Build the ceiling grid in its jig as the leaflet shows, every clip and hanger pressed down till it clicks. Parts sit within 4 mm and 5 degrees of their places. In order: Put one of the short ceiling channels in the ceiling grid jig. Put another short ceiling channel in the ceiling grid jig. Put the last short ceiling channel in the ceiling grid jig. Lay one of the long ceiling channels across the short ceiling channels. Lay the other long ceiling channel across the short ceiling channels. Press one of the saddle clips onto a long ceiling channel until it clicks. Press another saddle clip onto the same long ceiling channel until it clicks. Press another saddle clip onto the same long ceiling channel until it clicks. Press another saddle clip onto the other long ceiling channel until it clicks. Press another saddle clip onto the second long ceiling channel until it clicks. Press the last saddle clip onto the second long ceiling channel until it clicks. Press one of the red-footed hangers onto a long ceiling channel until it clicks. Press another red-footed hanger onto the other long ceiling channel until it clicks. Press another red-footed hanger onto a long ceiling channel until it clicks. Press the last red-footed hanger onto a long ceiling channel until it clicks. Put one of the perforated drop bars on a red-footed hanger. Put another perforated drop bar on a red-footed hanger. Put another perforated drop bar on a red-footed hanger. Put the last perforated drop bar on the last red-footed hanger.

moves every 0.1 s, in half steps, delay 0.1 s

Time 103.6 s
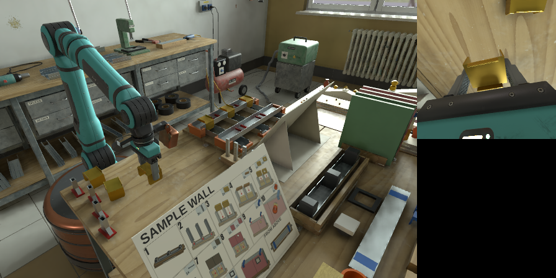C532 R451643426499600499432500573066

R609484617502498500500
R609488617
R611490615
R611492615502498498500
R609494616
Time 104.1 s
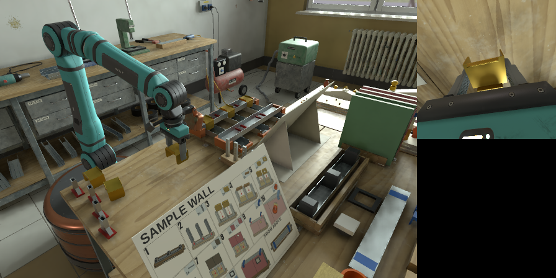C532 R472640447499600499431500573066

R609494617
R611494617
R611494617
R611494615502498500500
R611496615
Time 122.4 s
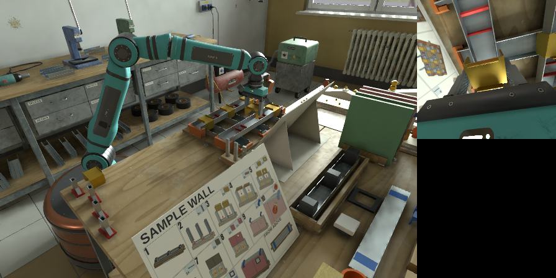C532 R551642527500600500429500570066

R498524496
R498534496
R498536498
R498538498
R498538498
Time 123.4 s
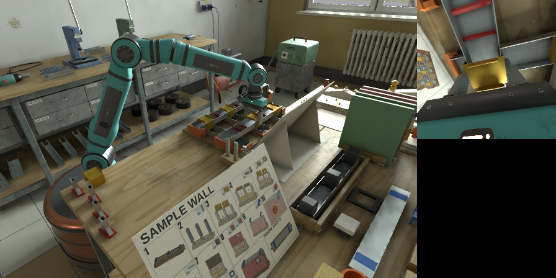C532 R551656527500600500429500570066

R496528499
R496526499
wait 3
R498514498
R496504499
R498498498
R496494499
R496492497
hold
hold
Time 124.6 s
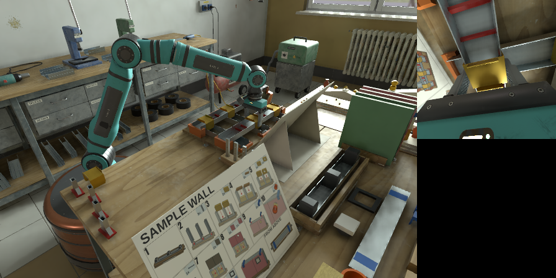C532 R551657527500600501429500570066

R496494499
R498496498500500500512
hold
R498498498
hold
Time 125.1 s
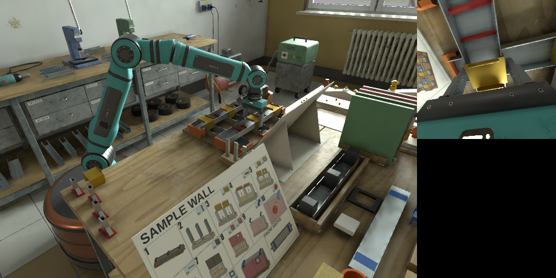C532 R551657526500600501429500570078

R498494498
R498480498
R498460498
R496438499
R492424497
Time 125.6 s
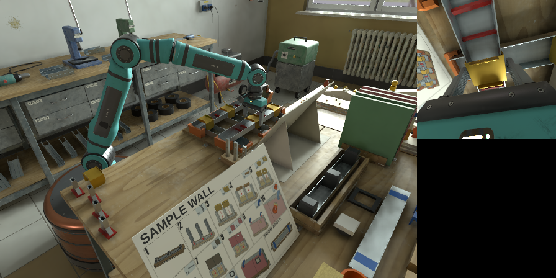C532 R551653526500600501429500570078

R470430486
R444446471500500500503
R412466452
R386478440
R371486431
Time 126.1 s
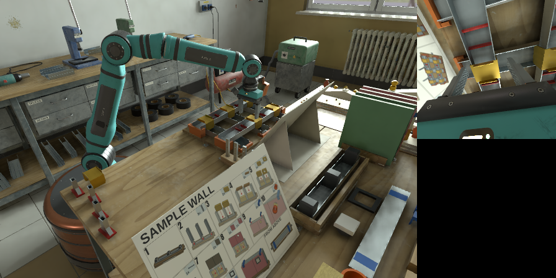C532 R540643521500600501429500570081

R364490428
R362492426
R362494426
R362496426
R362496426
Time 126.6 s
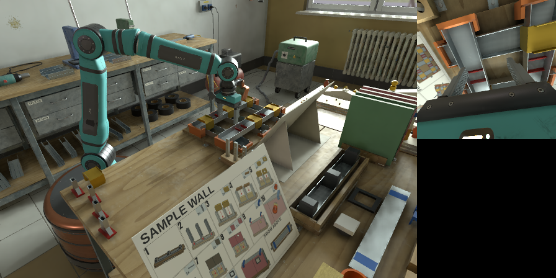C532 R514642507500600501429500570081

R360498427
R360498427
R360500427
R362498426
R362500426
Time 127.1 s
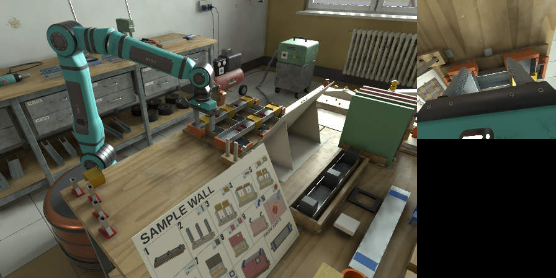C532 R487642493500600501429500570081

R362498426
R362500428
R362498428
R364500428
R364498426
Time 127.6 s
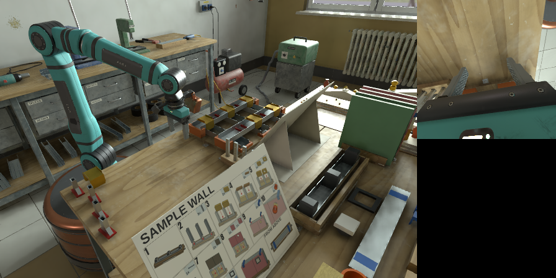C532 R461642479501600501429500570081

R362500426498500502500
R362500426
R362500426
R362500428
R362500426
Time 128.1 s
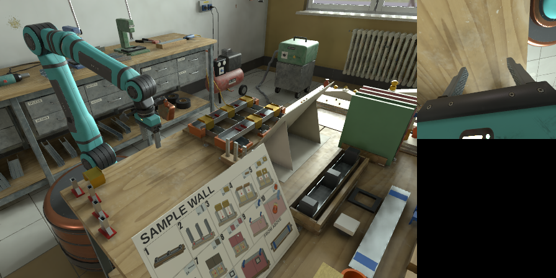C532 R434643465500600501429499570081

R362500426
R362500426
R362502426
R362504426
R364506428498498502500
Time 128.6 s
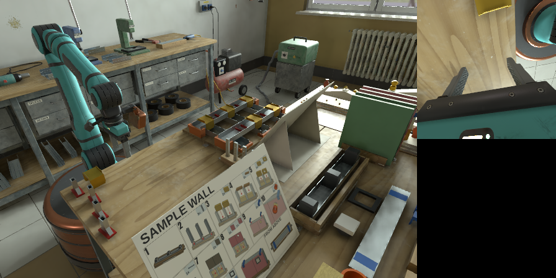C532 R408644451501600501429500570081

R371508431
R383512438
R412520452
R440526467
R468522482
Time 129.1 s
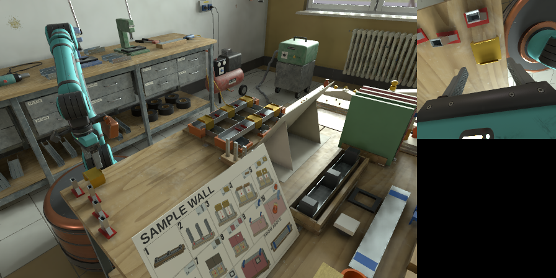C532 R387647441500600501428500569081

hold
hold
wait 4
R500500502
hold
hold
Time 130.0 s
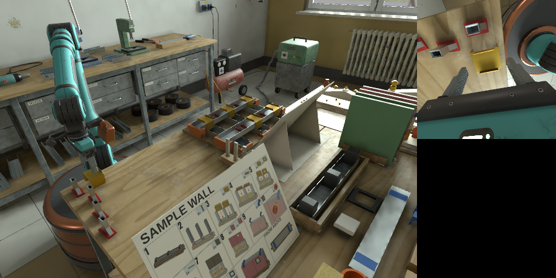C532 R386649440499600500428499569081

hold
hold
R498512502498502498500
R498528502
R498554502
R498570502
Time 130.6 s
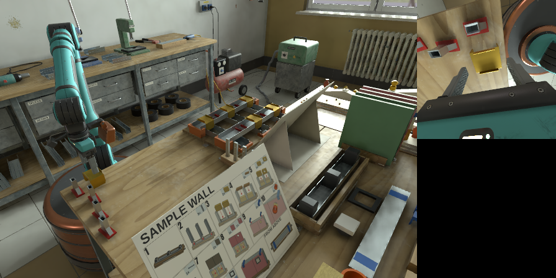C532 R386650440500600500428500570081

R500572500
R498560500
R498538500
R498520502
hold
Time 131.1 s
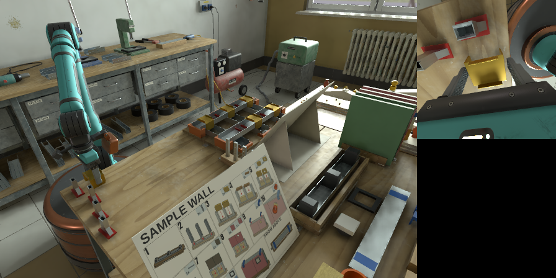C532 R386663440500600500429500570081

R500500502500500500460
R498498500500500500460
R498498500500500500460
R498498500500500500490
R498494502500500500490
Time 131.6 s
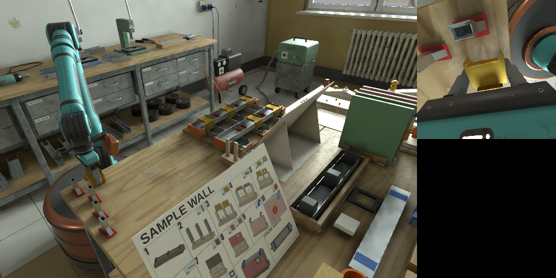C532 R386664440500600500429500570066

R500482502500500500490
R506466503
R530452514
R558446527
R592450541
